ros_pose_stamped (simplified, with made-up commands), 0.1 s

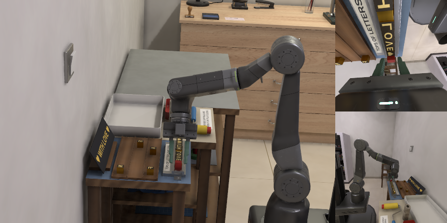R 440 15 853, 1 54 -84, -100 0 0, 36. Base. Camera 453 1638 1711, 2 -92 -39, -100 -4 4
pose: {position: {x: 0.4401, y: 0.0148, z: 0.8529}, orientation: {x: -0.677, y: 0.679, z: 0.199, w: 0.203}}
gripper: {position: 0.0357}
base: {forward: 0.0000, left: 0.0000, turn_left: 0.000}

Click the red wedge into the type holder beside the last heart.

pose: {position: {x: 0.4397, y: 0.0142, z: 0.8615}, orientation: {x: -0.677, y: 0.679, z: 0.198, w: 0.202}}
base: {forward: 0.0000, left: 0.0002, turn_left: 0.000}
